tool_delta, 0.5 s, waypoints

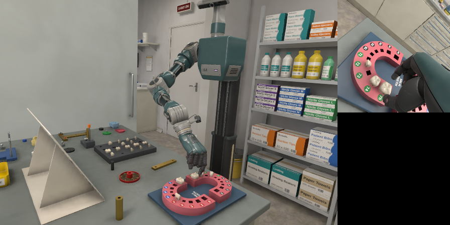R 120 381 766, 0 100 0, 63 0 -78, 22, tips 15 22 124, 15 71 126, 6 46 65, -10 41 58, -22 40 52. Base. Camera 459, 1 21 98, 100 -4 0

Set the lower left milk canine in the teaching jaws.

R502365478500499465498t500501500i500500499m500498508r500500506l501499506 B500500500
